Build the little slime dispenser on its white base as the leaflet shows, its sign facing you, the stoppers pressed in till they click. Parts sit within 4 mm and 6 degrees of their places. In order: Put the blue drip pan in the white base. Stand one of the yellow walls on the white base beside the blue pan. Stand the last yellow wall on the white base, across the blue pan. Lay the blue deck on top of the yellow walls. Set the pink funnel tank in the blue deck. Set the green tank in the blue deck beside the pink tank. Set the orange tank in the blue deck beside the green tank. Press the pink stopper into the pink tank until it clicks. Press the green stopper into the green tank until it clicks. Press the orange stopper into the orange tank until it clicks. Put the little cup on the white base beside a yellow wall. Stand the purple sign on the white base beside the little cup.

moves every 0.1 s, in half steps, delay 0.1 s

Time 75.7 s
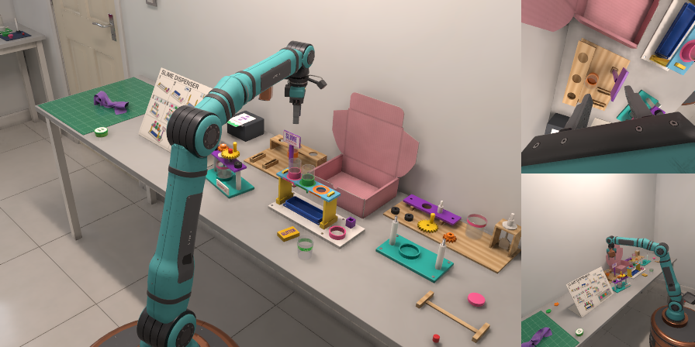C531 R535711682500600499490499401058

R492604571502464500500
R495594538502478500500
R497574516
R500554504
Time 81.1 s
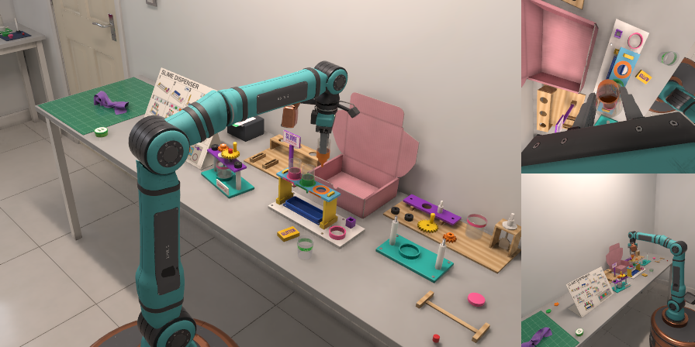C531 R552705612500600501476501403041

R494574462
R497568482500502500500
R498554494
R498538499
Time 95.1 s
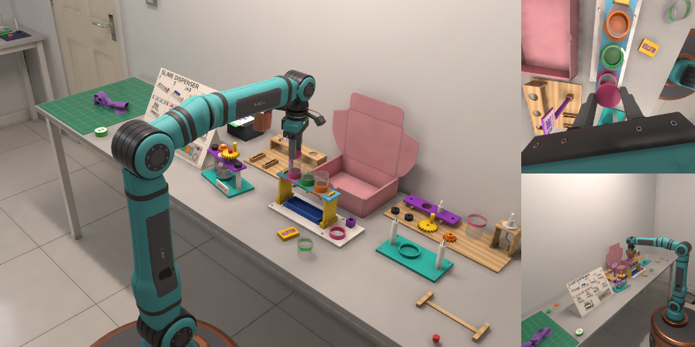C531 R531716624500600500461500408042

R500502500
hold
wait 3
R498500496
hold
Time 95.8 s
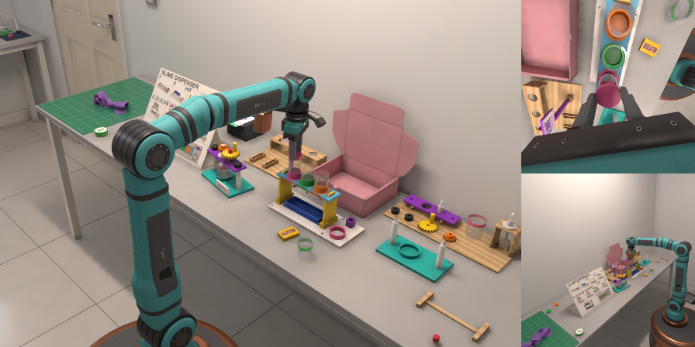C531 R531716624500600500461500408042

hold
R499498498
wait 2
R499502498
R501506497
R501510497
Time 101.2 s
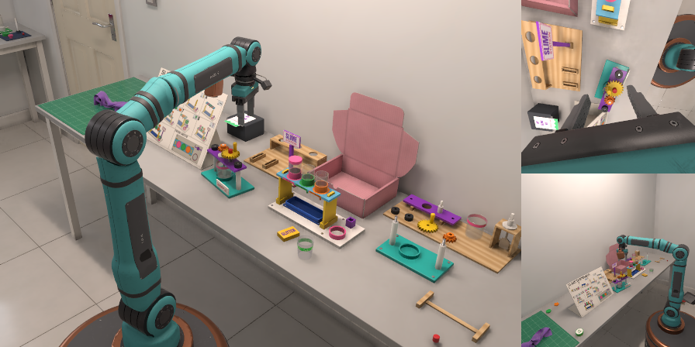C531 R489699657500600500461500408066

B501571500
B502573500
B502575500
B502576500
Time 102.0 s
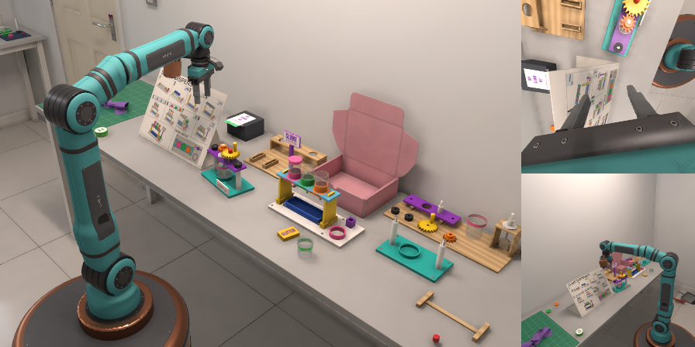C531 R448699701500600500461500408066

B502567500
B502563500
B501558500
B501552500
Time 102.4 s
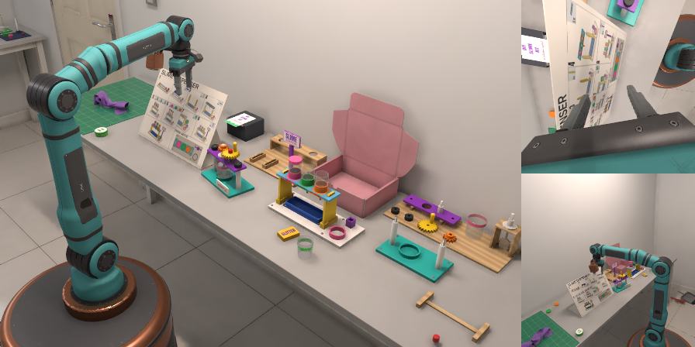C531 R429699722500600500461500408066

B501546500
B501540500
B500532500
B500524500
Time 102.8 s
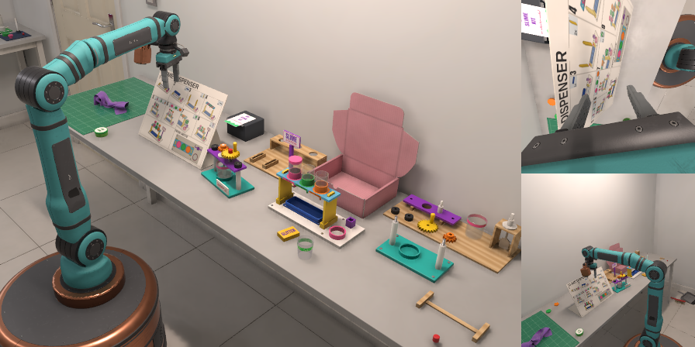C531 R416699736500600500461500408066

B500516500
B500508500
hold
hold
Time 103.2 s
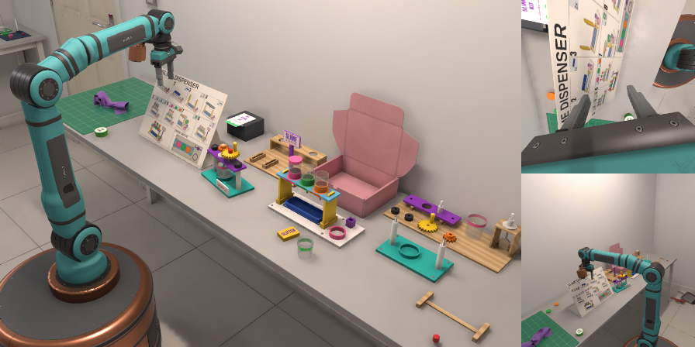C531 R411699742500600500461500408066

hold
hold
R497484514499500498500
R495470535
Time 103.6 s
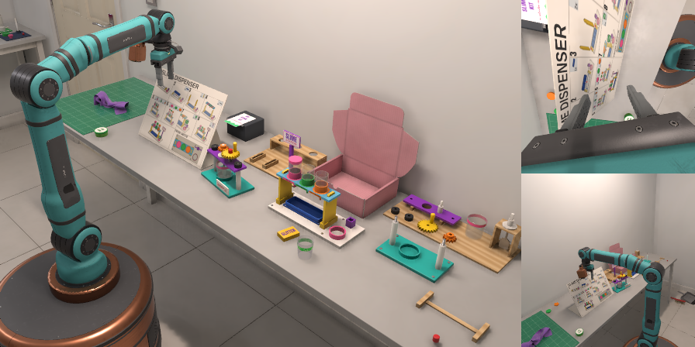C531 R411699742500600500461500408066

R491460576498500494500
R487460612496500491500
R483466642495500489500
R480476659495500489500
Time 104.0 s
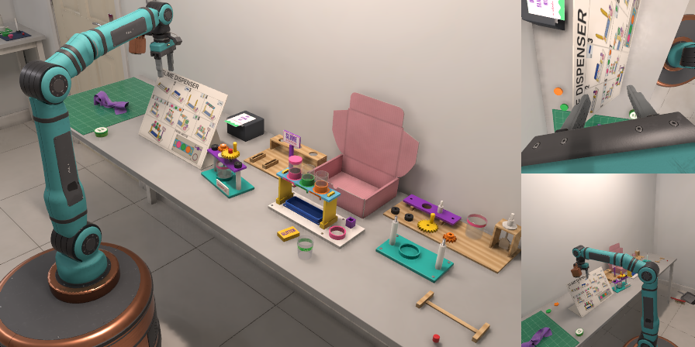C531 R410693754504600498461500408066

R479486665495500489500
R480498665497500488500
R481510665496500486500
R481522663496500486500
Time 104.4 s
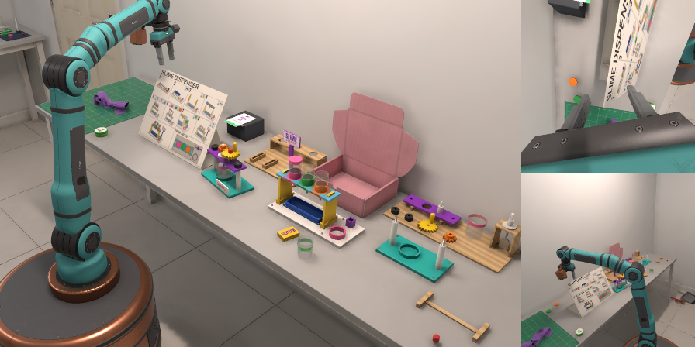C531 R407691781510599495460499408066

R481534662497500488500
R482548657497500488500
R483564648497500488500
R485582637496500488500
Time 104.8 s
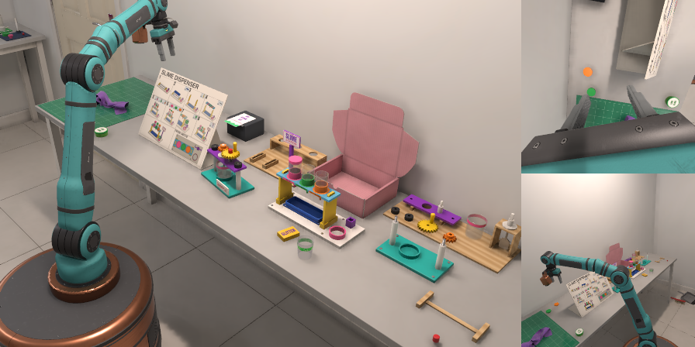C531 R404697807517598492460500408066

R486604619497500490500
R490624599
R491640574500500496500
R494650557500500496500
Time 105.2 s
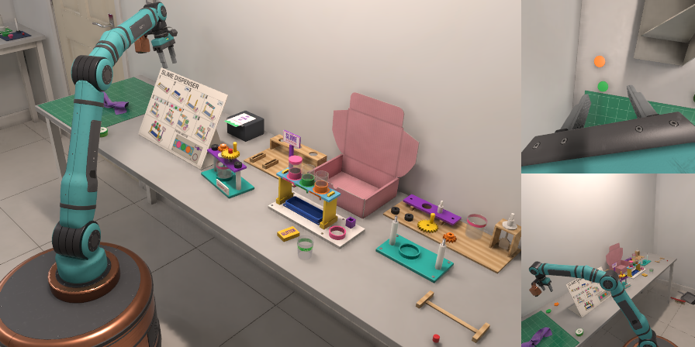C531 R402715827522597490460500408066

R495654539
R495652525
R498632513
R498608505
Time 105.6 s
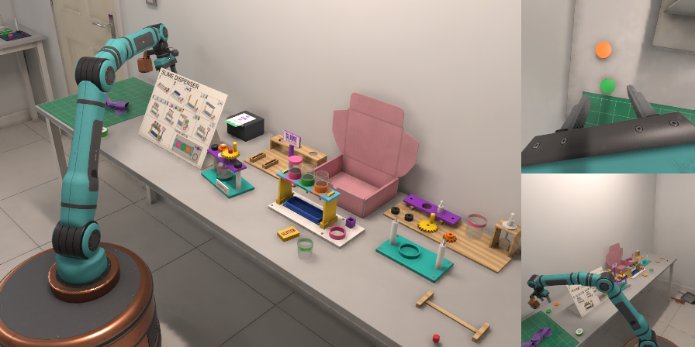C531 R401740834524597490460500409066

R499578503500500500500
R500556500
R499534498
R501518497
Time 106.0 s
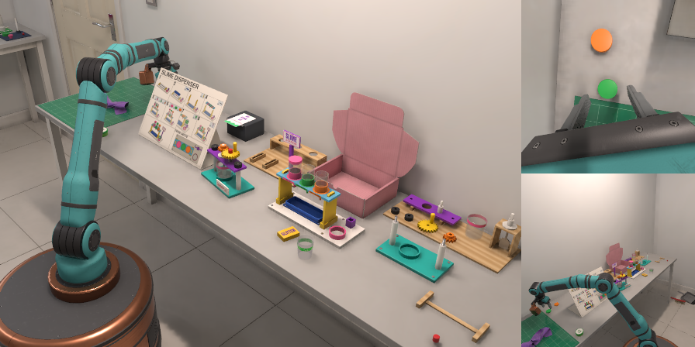C531 R401754835524597489460500409066

hold
hold
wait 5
R500494496
hold
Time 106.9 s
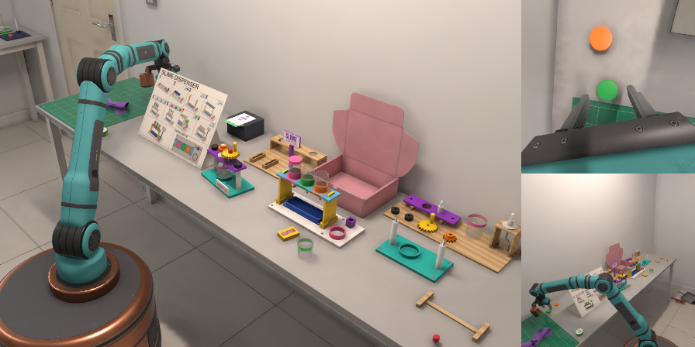C531 R401756835524597489460500409066

hold
hold
hold
R502516499
R504536500
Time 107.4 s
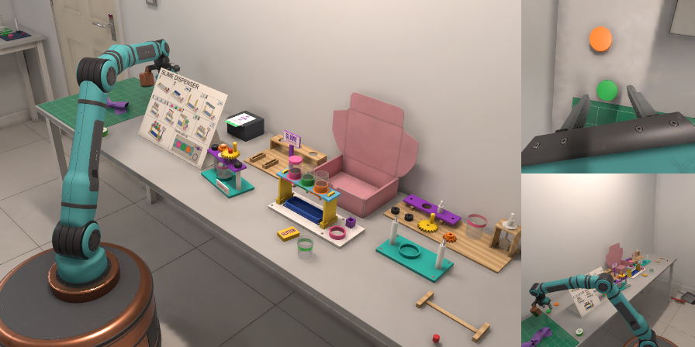C531 R401755835524597489460500408066

R505548502
R504544500
R502528499
R501516497
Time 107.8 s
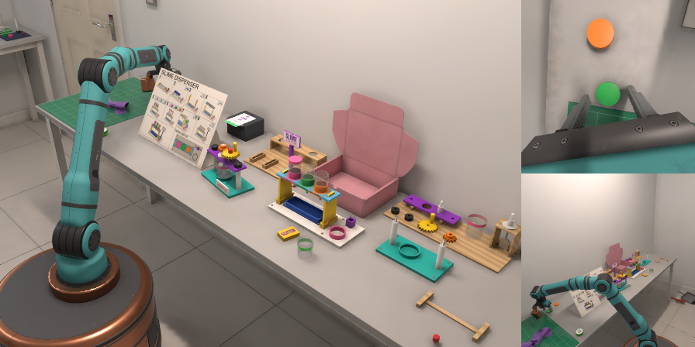C531 R402763835524597489460500409066

R501506497
hold
hold
hold
R499496498500500500469
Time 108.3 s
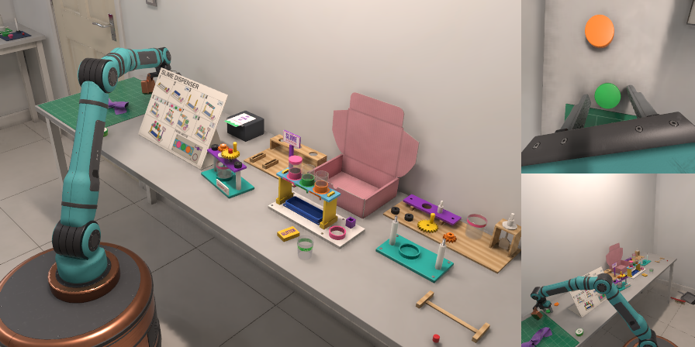C531 R402765835524597489460500408066

hold
hold
hold
R501494497
R501474497
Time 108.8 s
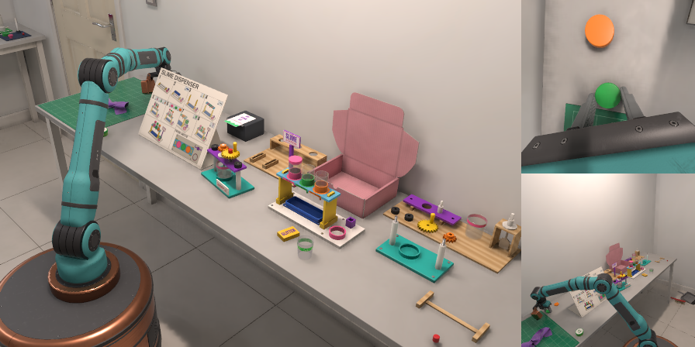C531 R402765835524597489460500408043

R503446496502500499490
R504404491
R509370484
R521348471
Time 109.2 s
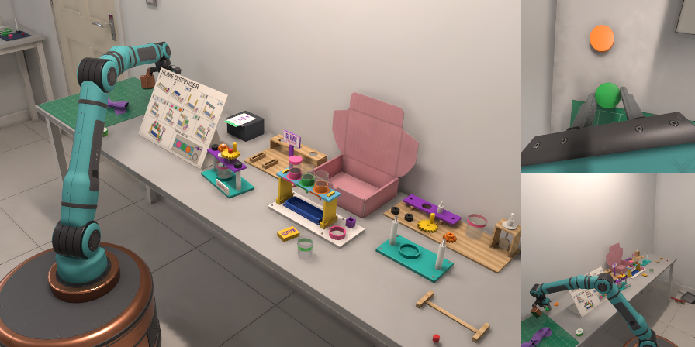C531 R402756835524597490460500408042

R534344457
R553356438
R570372418
R585400399
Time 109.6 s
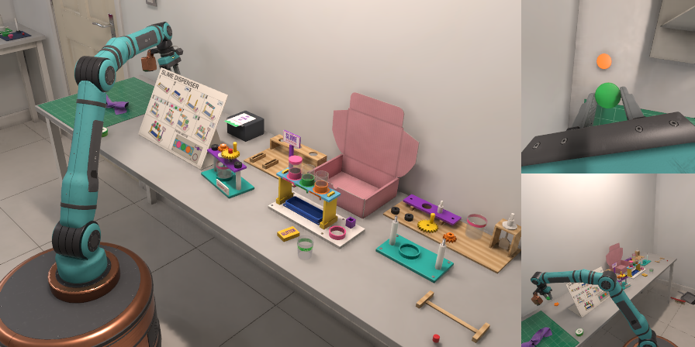C531 R408732828524597490460501408042

R595424385
R602446376
R608456374
R609462371
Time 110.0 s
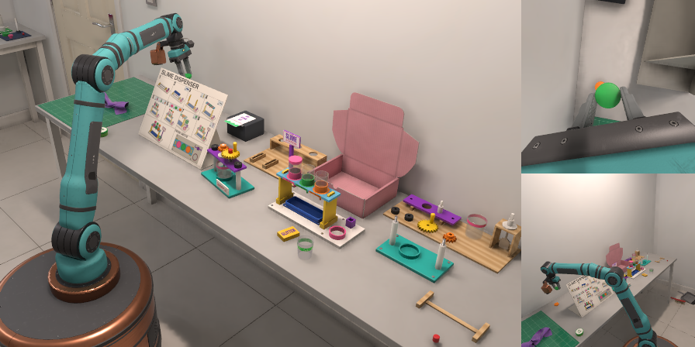C531 R424719810524597490460501408042

R609464371
R609466371
R609466371
R608468369
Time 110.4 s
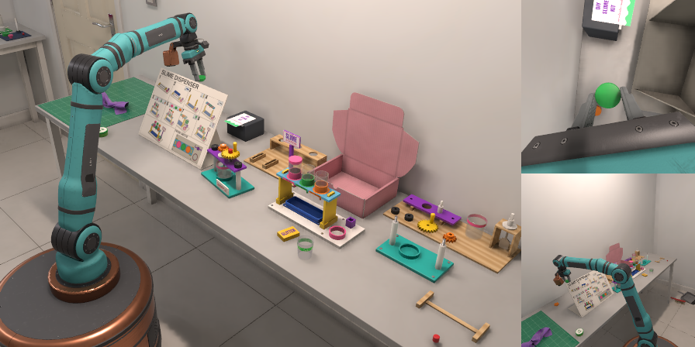C531 R441714790524597490460500408042

R605466368
R604468367
R601468366
R601472364
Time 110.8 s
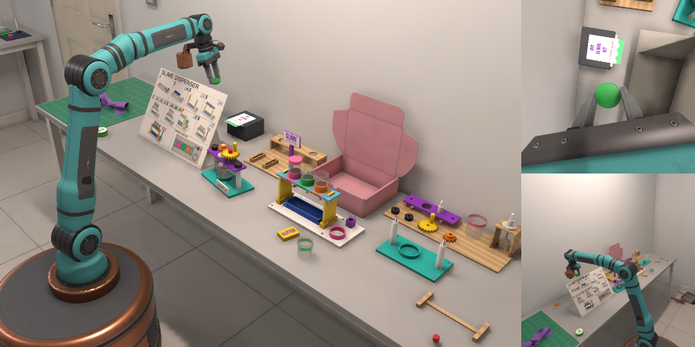C531 R459709769524597490460501408042

R600474362
R596476360
R595478358
R592478357
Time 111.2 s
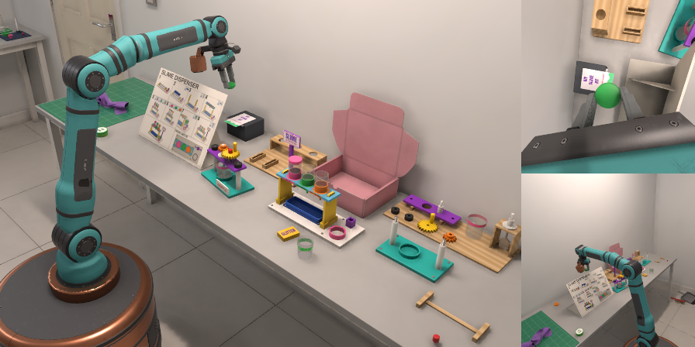C531 R475706746523597490460501408042

R590478356497498499500
R587480355
R585484355
R584486352
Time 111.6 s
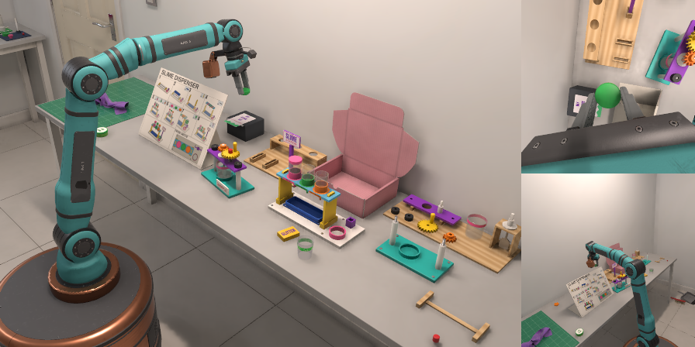C531 R490702723523597490461500408042

R581488351
R579488350
R576490349
R573492347
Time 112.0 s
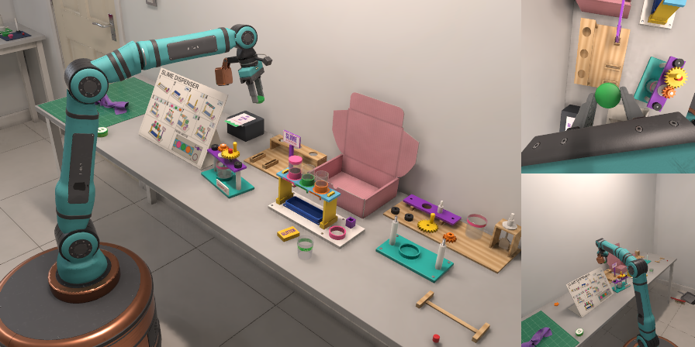C531 R503701699524597490461500408042

R572494345
R569496344
R569496344
R567496345
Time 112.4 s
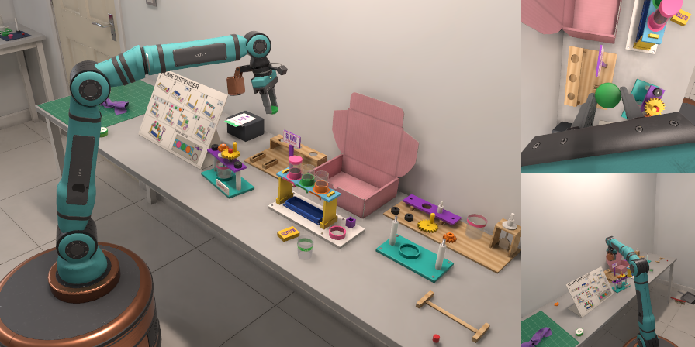C531 R515700674523597490461500408042

R567496345
R567498345
R566498343
R564502344
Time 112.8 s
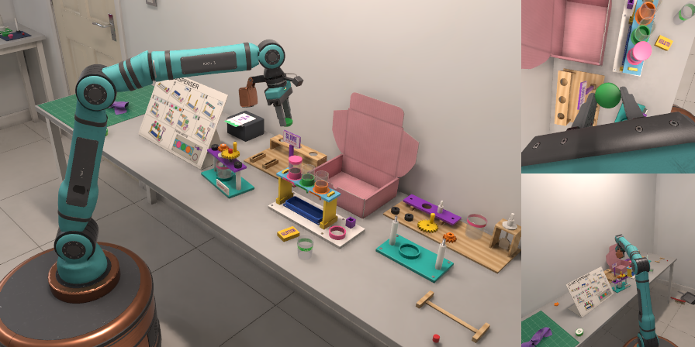C531 R526700649523597490461500408042

R564508347
R561526355
R555546369500500500500
R540562401
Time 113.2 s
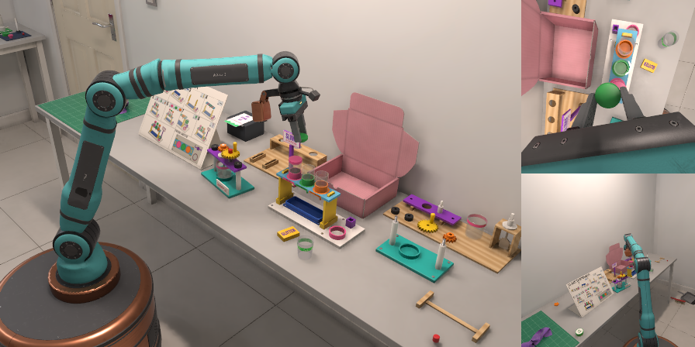C531 R537703624523597490461500408042

R526568435
R512560467
R504546485
R499532494
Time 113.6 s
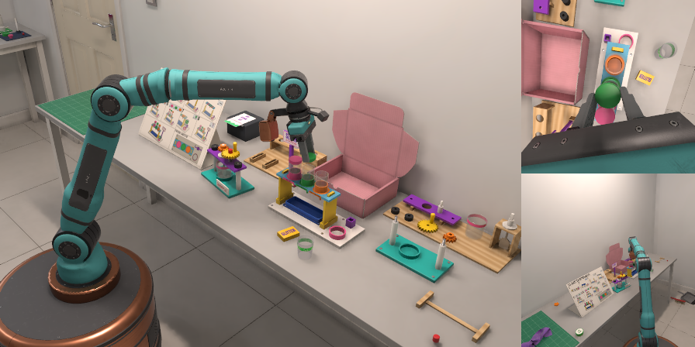C531 R541713614523597490461500408042

R497518499
hold
hold
R498498501
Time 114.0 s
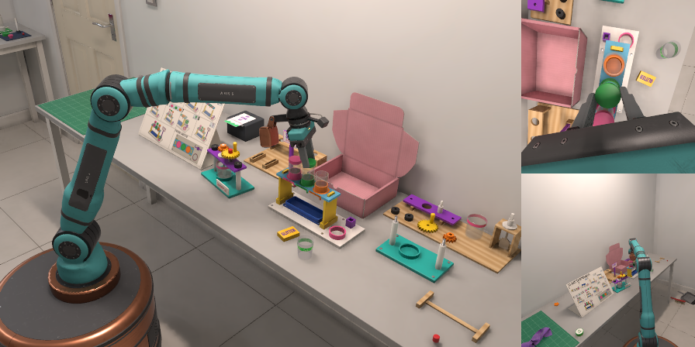C531 R542717613523597490461500408042

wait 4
R495496503
hold
hold
hold
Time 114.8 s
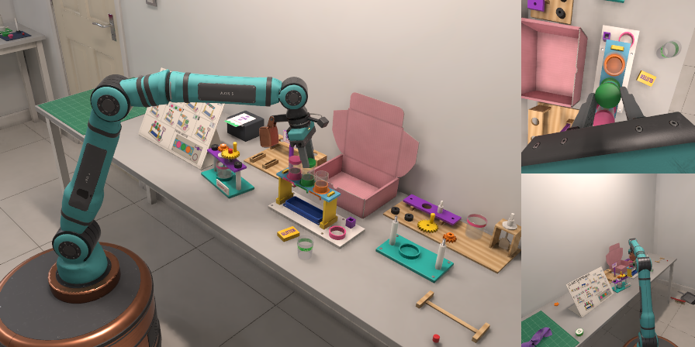C531 R541717614523597490461500408042

hold
R496502500
R496506500
R496508500
R496510500
R496510500
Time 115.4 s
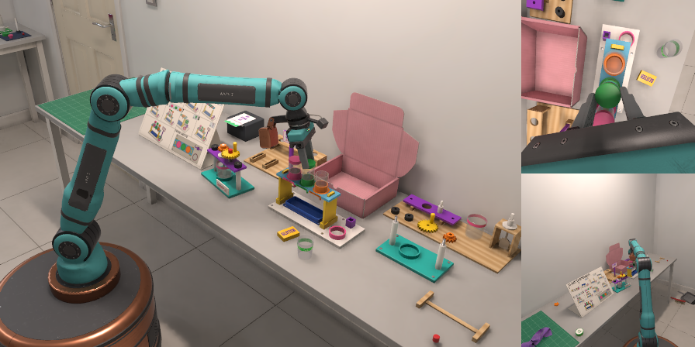C531 R541718614523597490461500408042

R497512499
R497512499
R498514501
R498516501
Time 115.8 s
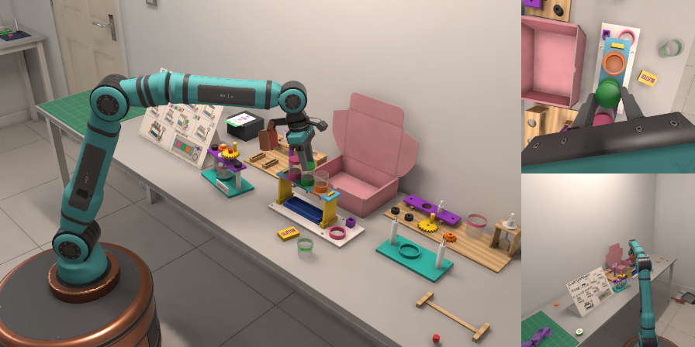C531 R541720613524597490461500408042

R500520500
hold
hold
hold
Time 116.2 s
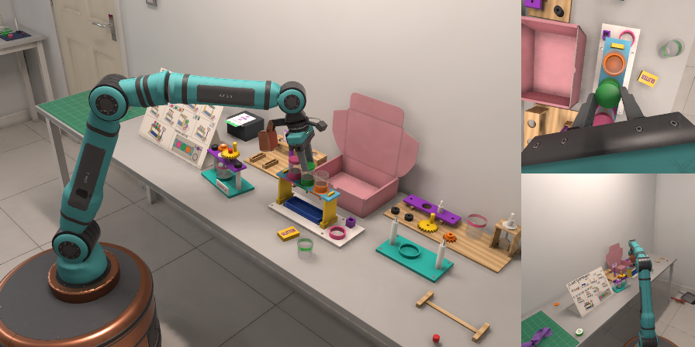C531 R541721614524596490461500408042

R498508501
R498500501
R498498501
R496498502502500499513
R496496500
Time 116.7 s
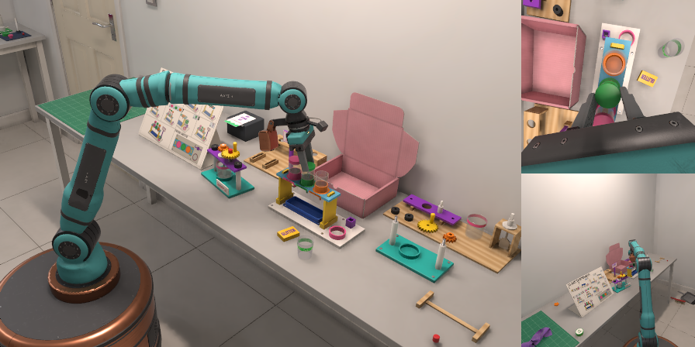C531 R541720614523597490461500408042

R496494500
hold
hold
hold
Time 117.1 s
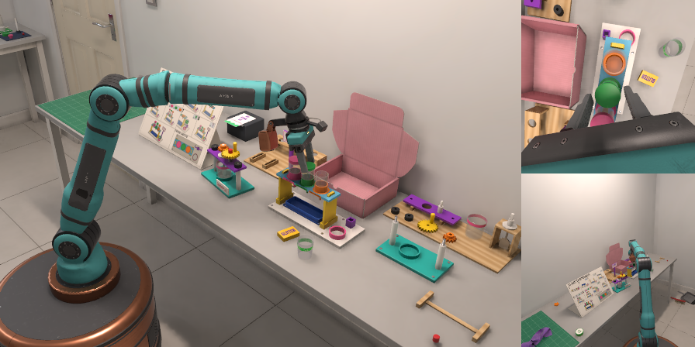C531 R541720614524597490461500408055

R497492499
R496476502
R493458508501504502500
R481444532502514504500
R465442563505528509500
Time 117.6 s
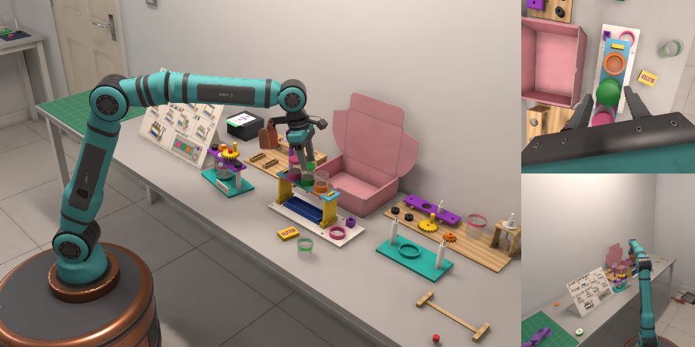C531 R541718614524597490460501408055

R446448599507544512500
R432456625509556516500
R424466639513562516500
R422474647515564516510
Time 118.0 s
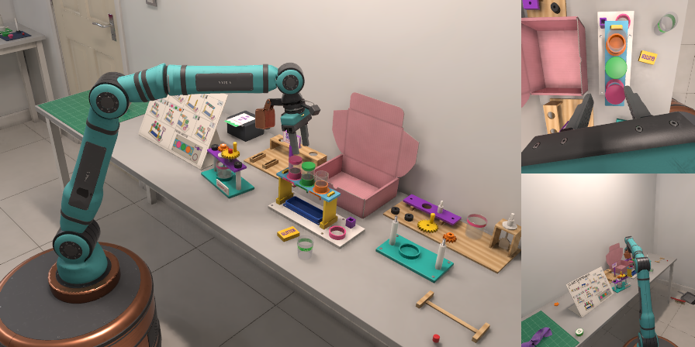C531 R534710627516598489443500418055

R421480650518566516500
R420482652519566515500
R420482653520566513500
R421482653521566511500
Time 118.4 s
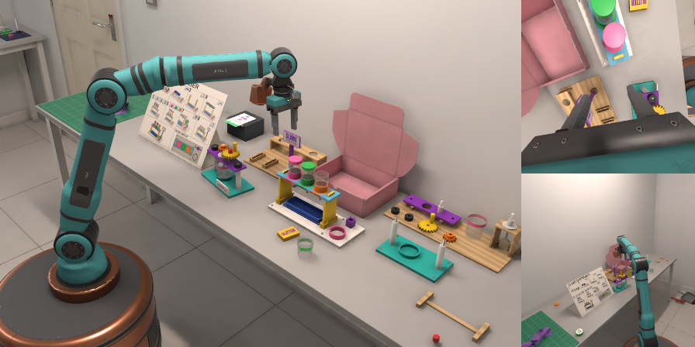C531 R522706651504600494417500444065

R422482653523566508500
R422484654524566506500
R421484653524566504500
R419484652524566502500
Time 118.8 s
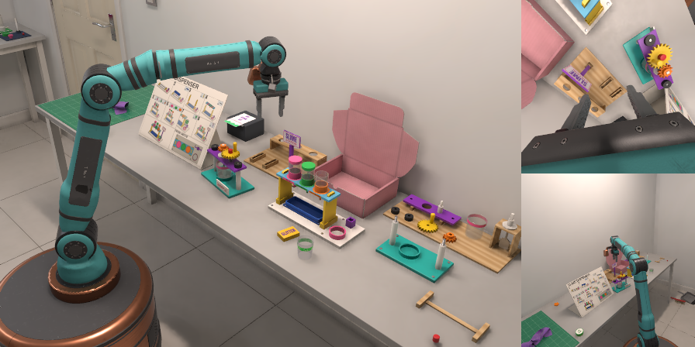C531 R510704675499600505402501479065

R419486652524566499500
R417486649524566497500
R416488648524566495500
R414490645523564493500
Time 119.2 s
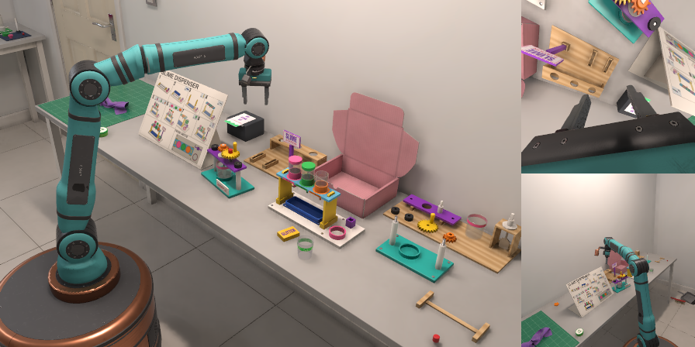C531 R498702700503599517401501516065

R410494642523562491500
R410496641521560492500
R409500639518556491500
R411502639517552490500
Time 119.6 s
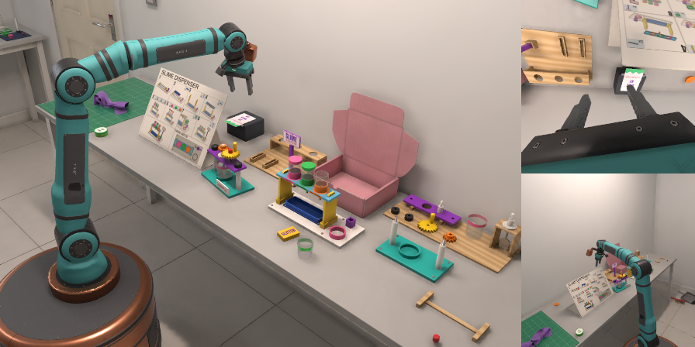C531 R484701723515596524413501549065

R410504638515546489500
R411506638512544490500
R411506639512540489500
R413510639509538489500
